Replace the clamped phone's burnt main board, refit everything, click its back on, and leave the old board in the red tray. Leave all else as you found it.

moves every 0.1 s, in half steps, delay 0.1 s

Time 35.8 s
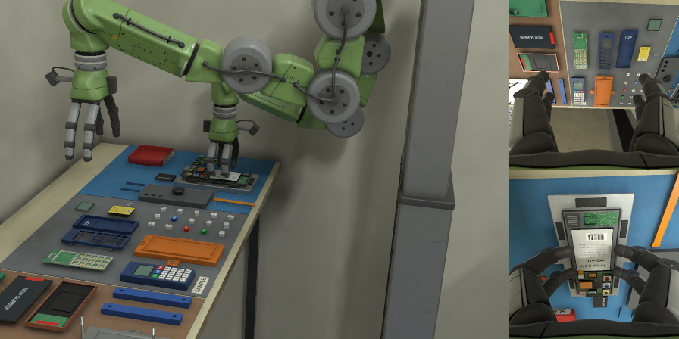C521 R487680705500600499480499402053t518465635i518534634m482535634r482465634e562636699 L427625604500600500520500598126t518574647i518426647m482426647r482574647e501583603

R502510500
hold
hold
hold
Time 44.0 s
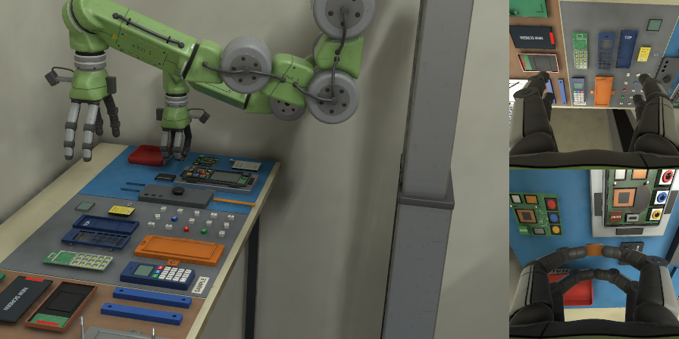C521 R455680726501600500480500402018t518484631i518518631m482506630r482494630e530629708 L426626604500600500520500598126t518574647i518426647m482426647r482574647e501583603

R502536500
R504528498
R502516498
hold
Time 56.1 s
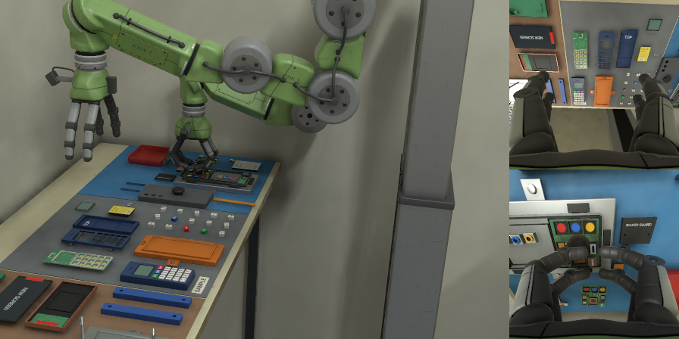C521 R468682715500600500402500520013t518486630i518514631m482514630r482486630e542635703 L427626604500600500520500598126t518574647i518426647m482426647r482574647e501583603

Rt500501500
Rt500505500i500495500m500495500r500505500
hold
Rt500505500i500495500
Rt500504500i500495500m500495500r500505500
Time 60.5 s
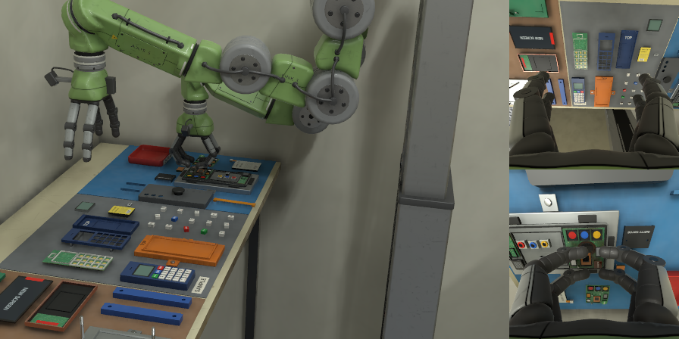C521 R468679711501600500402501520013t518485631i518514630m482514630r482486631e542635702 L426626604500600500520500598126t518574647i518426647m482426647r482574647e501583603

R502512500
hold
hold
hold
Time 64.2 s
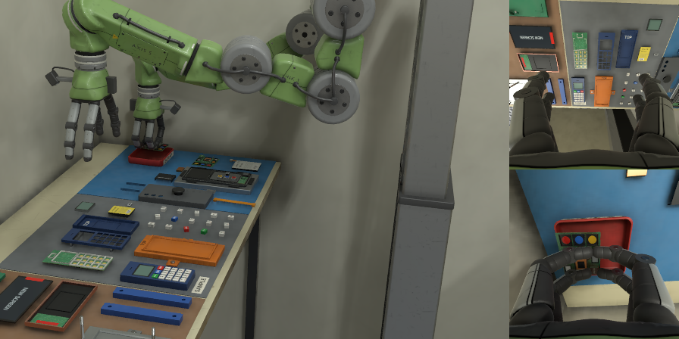C521 R435680745500600500477500403000t518492630i518505630m482512631r482488631e508614719 L426626604500600500520500598126t518574647i518426647m482426647r482574647e501583603

R504524496
R502518498
R502512500
hold
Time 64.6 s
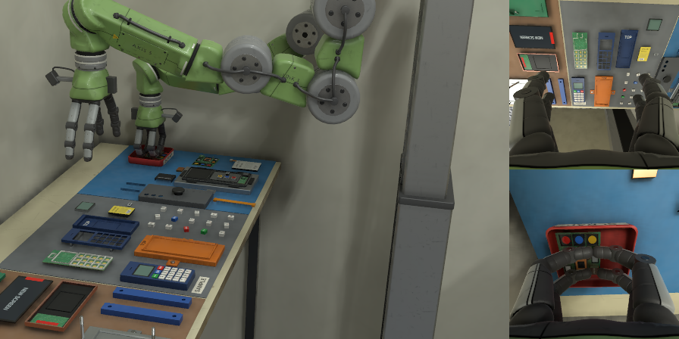C521 R436685744500600500478500402000t518492630i518505630m482512631r482488631e509615719 L427625604500600500520500598126t518574647i518426647m482426647r482574647e501583603

R502500500
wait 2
Ri500499499r500504498
R504498500t500498500i500503500m500499499r500501499
Rt500495500i500507500m500502499r500498499
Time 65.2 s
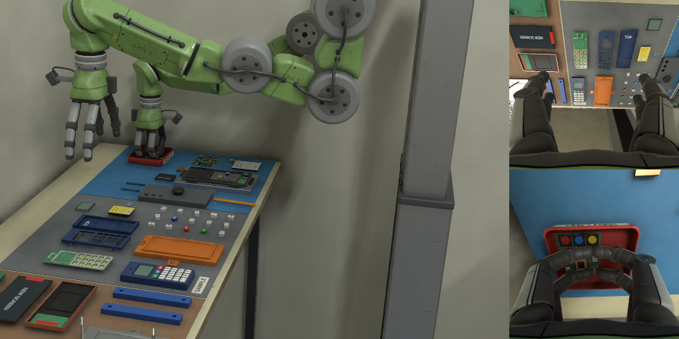C521 R436686744500600500478500402000t518492630i518505630m482512631r482488631e509615719 L427625604500600500520500598126t518574647i518426647m482426647r482574647e501583603

R502498500t500494500i500509500m500503499r500497499
Rt500495501
hold
hold
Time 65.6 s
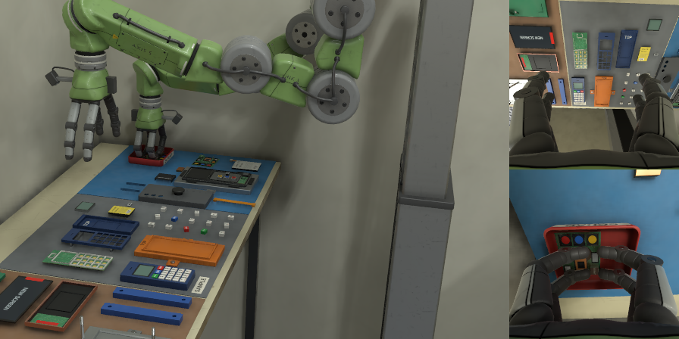C521 R436686744500600500478500402011t518486630i518513630m482514630r482486630e509615719 L427625604500600500520500598126t518574647i518426647m482426647r482574647e501583603

hold
R502482500
R504468500
R512456500500510500500
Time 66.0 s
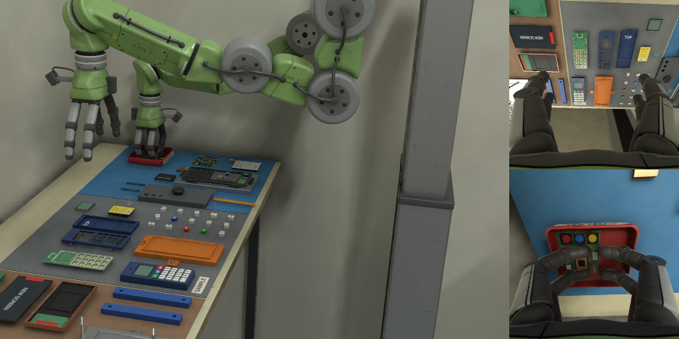C521 R436684744500600500478500402013t518485631i518515630m482515630r482485630e509615719 L427625604500600500520500598126t518574647i518426647m482426647r482574647e501583603

R522454500500524500500
R534464502500540500500
R546478504500552500500
R554490504498564500500
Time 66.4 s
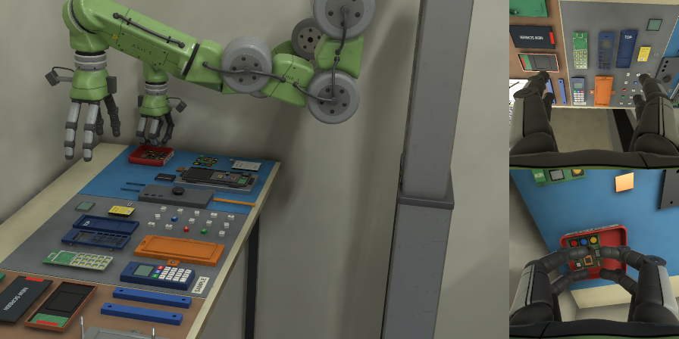C521 R441676745500600500459500409013t518485631i518515630m482515630r482485630e513618718 L427625604500600500520500598126t518574647i518426647m482426647r482574647e501583603

R554496504498572500500
R554500506500578498500
R554500506500580498500
R554500504498580498500
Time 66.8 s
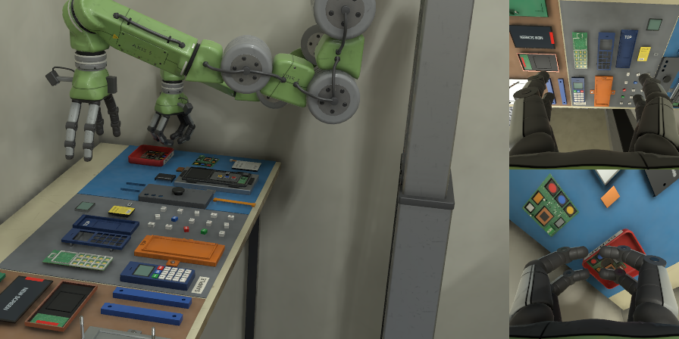C521 R452676746499600500418500442013t518485631i518515630m482515630r482485630e522624716 L427625604500600500520500598126t518574647i518426647m482426647r482574647e501583603

R554500504498578500500
R554500504500574500500
R554506504500570498500
R548514504500560498500
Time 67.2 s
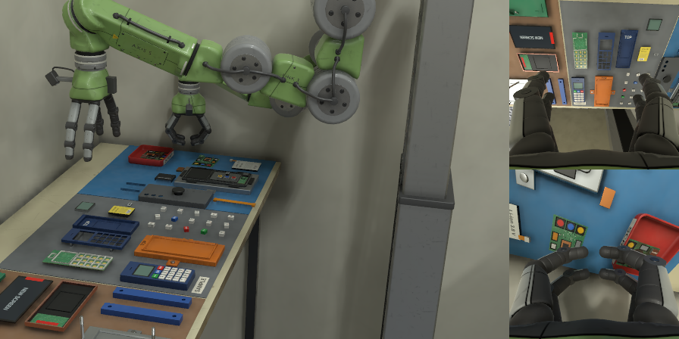C521 R463676746499600500400499494013t518485631i518515630m482515630r482485630e531629714 L427625604500600500520500598126t518574647i518426647m482426647r482574647e501583603

R542522504500550498500
R526526502500530500500
R510524500500514500500
R502516498
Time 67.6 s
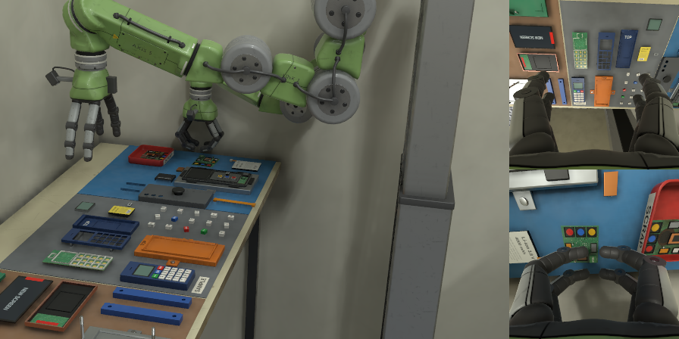C521 R470681747500600500403500524013t518485631i518515630m482515630r482485630e537632713 L427625604500600500520500598126t518574647i518426647m482426647r482574647e501583603

hold
hold
hold
R504512498
R504524496
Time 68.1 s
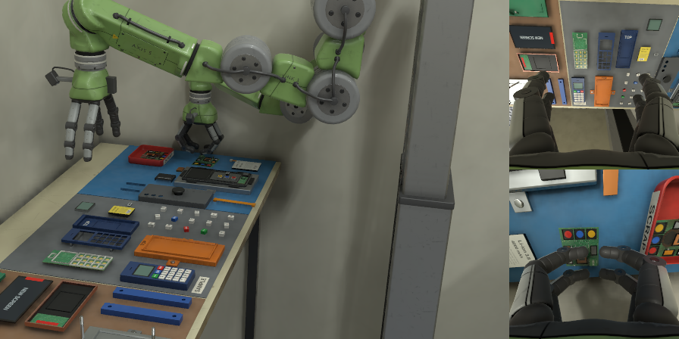C521 R470682747500600500403500525013t518485631i518515630m482515630r482485630e538632712 L427625604500600500520500598126t518574647i518426647m482426647r482574647e501583603

R504526496500502500500
R502518498
hold
hold
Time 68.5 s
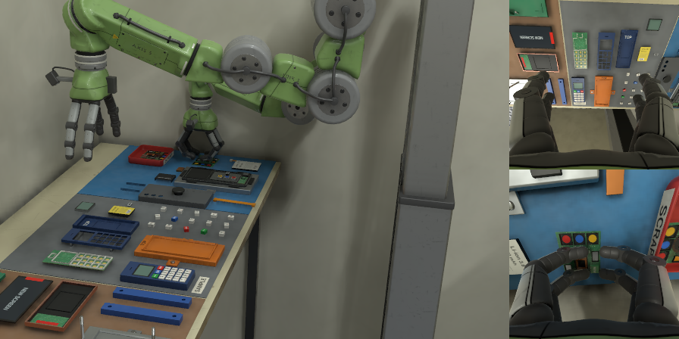C521 R470687746500600500403500526013t518485631i518515630m482515630r482485630e539633712 L427625604500600500520500598126t518574647i518426647m482426647r482574647e501583603

hold
hold
Rt500506499i500495500m500495500r500505500
hold
hold
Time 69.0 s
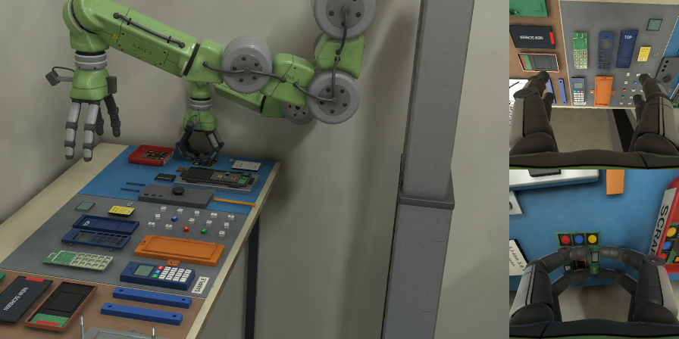C521 R470687746500600500403500526009t518488631i518513630m482513630r482487630e539633712 L427625604500600500520500598126t518574647i518426647m482426647r482574647e501583603

Rt500504500i500495500m500500501r500500501
Ri500495501m500500499r500500499
Rt500503500i500495500m500500499r500500499
Rt500501500i500498500m500499499r500501499
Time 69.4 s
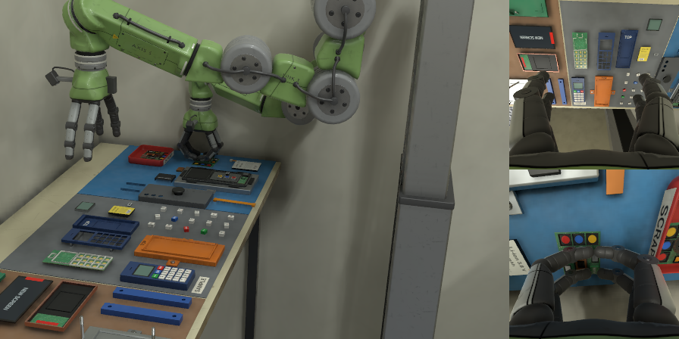C521 R470687746500600500403500526000t518493630i518508631m482512631r482488631e539633712 L427625604500600500520500598126t518574647i518426647m482426647r482574647e501583603

Rt500500499i500498497m500496498r500504498
R502492500i500498498
R502480500i500498498
R502460498
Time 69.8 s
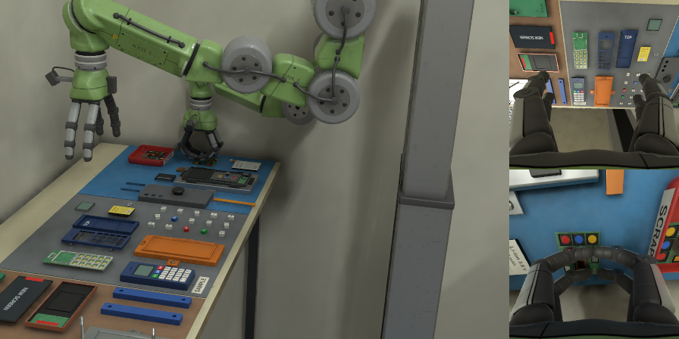C521 R470686746500600500403500526000t518493630i518506630m482512630r482488630e539633712 L427625604500600500520500598126t518574647i518426647m482426647r482574647e501583603

R502440492t500501499i500497498m500495498r500505498
R500440466500498500500t500503498i500494496m500492496r500509496
R497460426t500502499i500496498m500493497r500507497
R495480394500496498500t500501500i500499499m500496498r500504498
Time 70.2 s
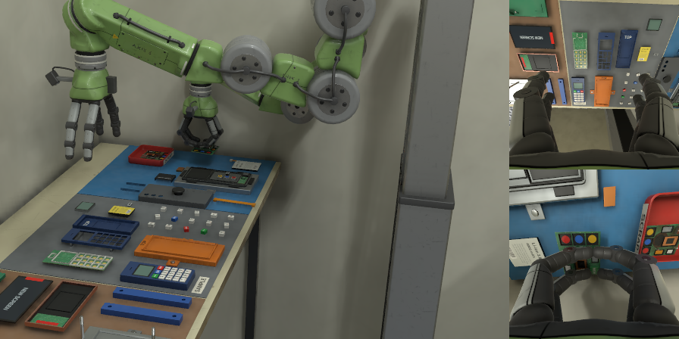C521 R469676742499600500403499525000t518493629i518505629m482512631r482488631e538632711 L427625604500600500520500598126t518574647i518426647m482426647r482574647e501583603

R493492384500494500500
R493500392498494500500i500499500m500496498
R497508406498496500500
R497512432498496500500
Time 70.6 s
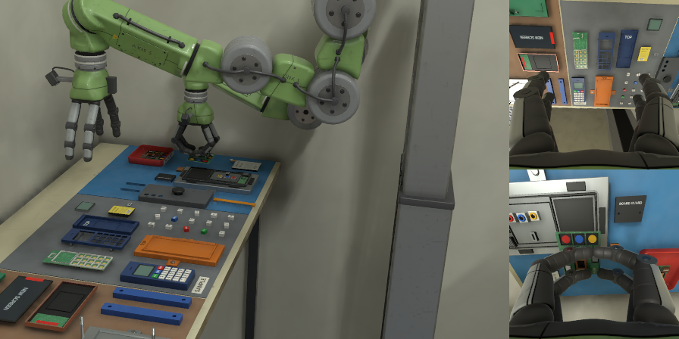C521 R468675719500600501402500522000t518493630i518506630m482512631r482488631e541633705 L427626604500600500520500598126t518574647i518426647m482426647r482574647e501583603

R500518460
R500516480498498500500
hold
R502502500
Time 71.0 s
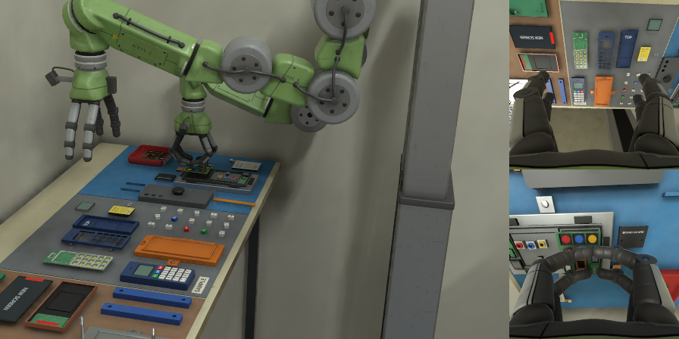C521 R467678711500600500402500520000t518493630i518506630m482512631r482488631e542634702 L427625604500600500520500598126t518574647i518426647m482426647r482574647e501583603

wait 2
R502498500
R502500500
R500508502
R500514504
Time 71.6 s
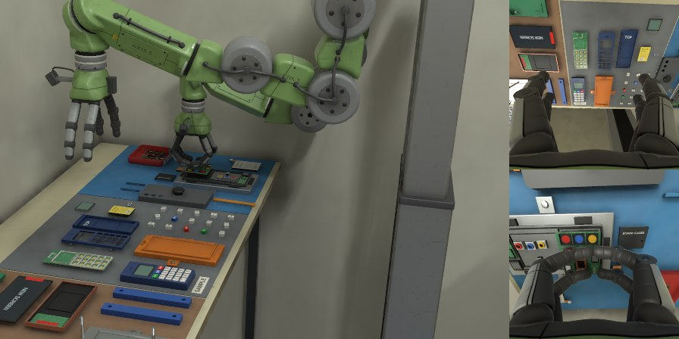C521 R467678711500600500402500520000t518493630i518506630m482512631r482488631e542634702 L427625604500600500520500598126t518574647i518426647m482426647r482574647e501583603

R502516504
R502514500
R504508498
R506502496
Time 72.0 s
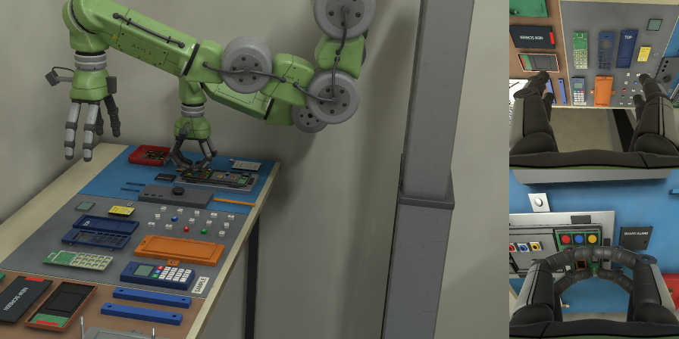C521 R467681712500600500402500520000t518493630i518506630m482512631r482488631e542634702 L427626604500600500520500598126t518574647i518426647m482426647r482574647e501583603

R504502498
R502502500
hold
hold
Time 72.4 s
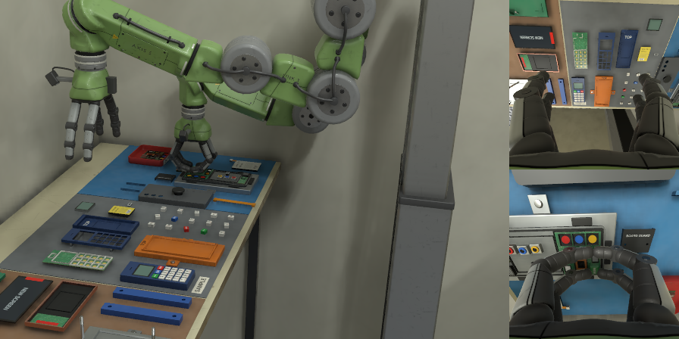C521 R467682711500600500402500520000t518493630i518506630m482512631r482488631e543635702 L427626604500600500520500598126t518574647i518426647m482426647r482574647e501583603

Rt500500499i500499499
Rt500498500i500501500m500498499r500502499
R502498500t500495500i500505500m500501499r500499499
Rt500494501i500508501m500502500r500497500
Rt500495501m500503500
hold
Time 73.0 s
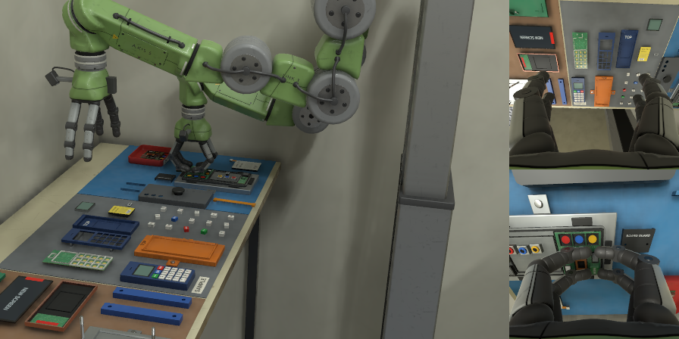C521 R467682711500600500402500520005t518489630i518510630m482512630r482488630e543635702 L427626604500600500520500598126t518574647i518426647m482426647r482574647e501583603

R502496502m500501500
R506482502
R516468502
R552468506
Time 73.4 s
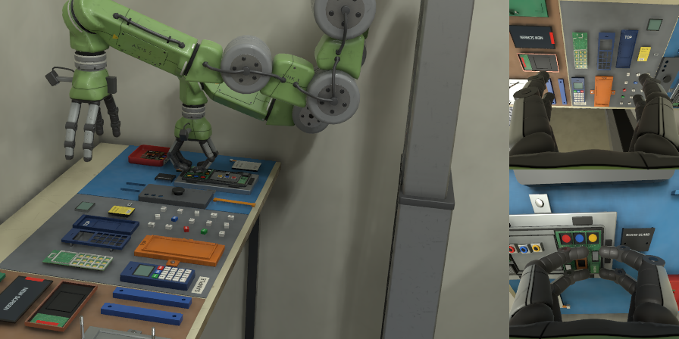C521 R468681711500600500402500520012t518486631i518514631m482515631r482486631e543635702 L427626604500600500520500598126t518574647i518426647m482426647r482574647e501583603

R586476509
R598490511
R590500509
R566508507
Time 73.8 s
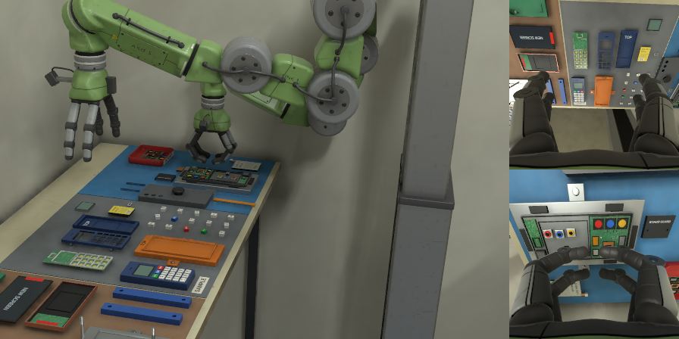C521 R482676713499600500402499520013t518486631i518514631m482515631r482486631e555636701 L427625604500600500520500598126t518574647i518426647m482426647r482574647e501583603

R540512506
R518510502
hold
hold
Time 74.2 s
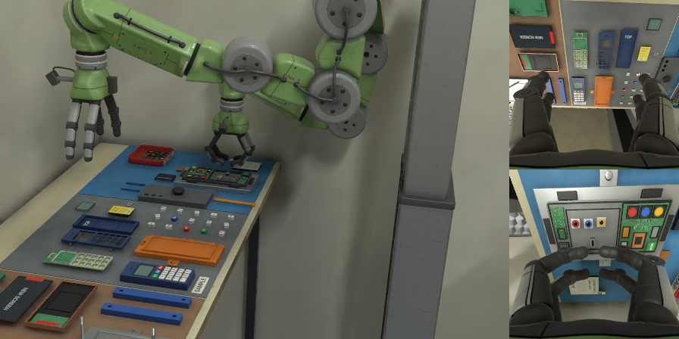C521 R491677714500600500402500520013t518486631i518514631m482515631r482486631e564636699 L427625604500600500520500598126t518574647i518426647m482426647r482574647e501583603

hold
R504514500
R504526500
R504526500500502500500
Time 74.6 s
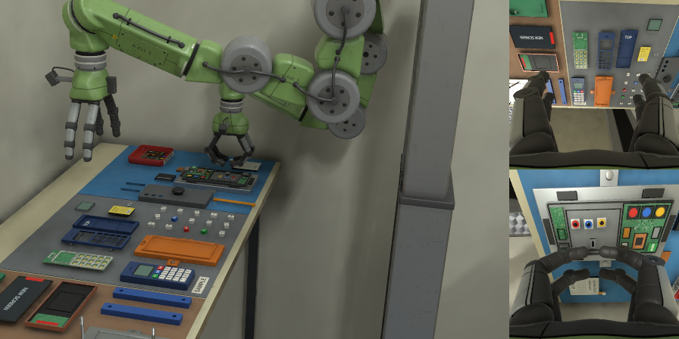C521 R492679714500600500402500520013t518486631i518514631m482515631r482486631e565637699 L427625604500600500520500598126t518574647i518426647m482426647r482574647e501583603

R502518500
hold
hold
hold
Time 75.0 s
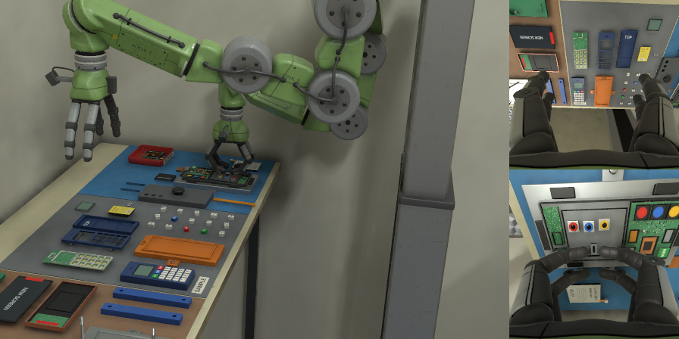C521 R492683714500600500402500521013t518486631i518514631m482515631r482486631e566637699 L427626604500600500520500598126t518574647i518426647m482426647r482574647e501583603

hold
Rt500506500i500495500m500495500r500505500
hold
Ri500495500m500495500r500505500
Rt500504500i500494500m500495500r500505500
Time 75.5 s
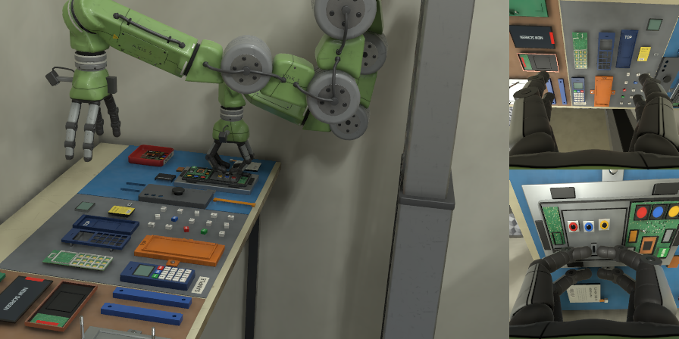C521 R492683714500600500402500521004t518491631i518511631m482511631r482489631e566637699 L427625604500600500520500598126t518574647i518426647m482426647r482574647e501583603

Rt500499500i500499500m500495500r500505500
Rm500495500r500505500
Rt500501498i500496497m500498498r500502498
Rt500503498i500495497m500498497r500503497
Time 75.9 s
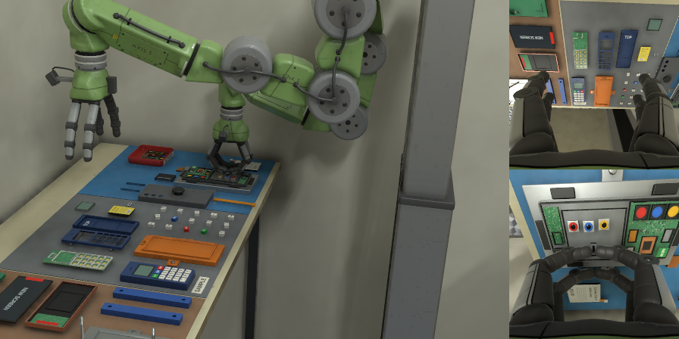C521 R492683714500600500402500521003t518490631i518509631m482507631r482493631e566637699 L427625604500600500520500598126t518574647i518426647m482426647r482574647e501583603

R502494500
R502484500t500504498i500495498m500497498
R490476500
R472472500
